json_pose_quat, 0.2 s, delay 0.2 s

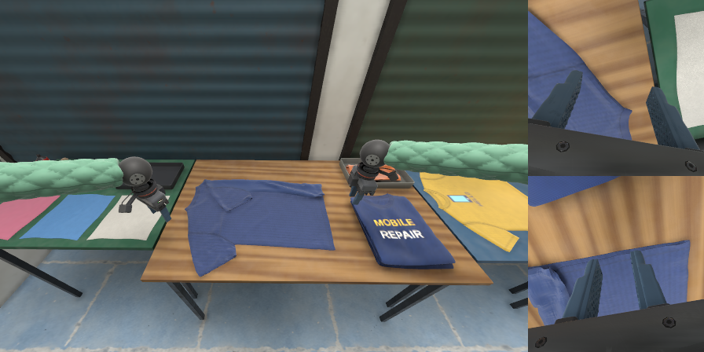R 630 -352 970, 1 0 -100, -100 3 -1, 30. L 567 387 949, 1 0 -100, 50 87 1, 66. Base. Head 0 41. Camera 133 0 1517, 75 0 -66, 0 -100 0
{"right": {"position": [0.630, -0.352, 0.970], "rotation": [0.003, -0.696, 0.718, -0.002], "gripper": 0.030}, "left": {"position": [0.567, 0.387, 0.949], "rotation": [0.007, 0.257, 0.966, 0.004], "gripper": 0.066}, "base": [0.000, 0.000, 0.000], "head": [0.002, 0.719]}

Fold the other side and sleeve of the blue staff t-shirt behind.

{"right": {"position": [0.646, -0.351, 0.959], "rotation": [-0.002, -0.696, 0.718, 0.003]}, "left": {"position": [0.583, 0.387, 0.939], "rotation": [-0.002, 0.257, 0.966, 0.002]}, "base": [-0.005, 0.000, 0.001], "head": [0.002, 0.718]}
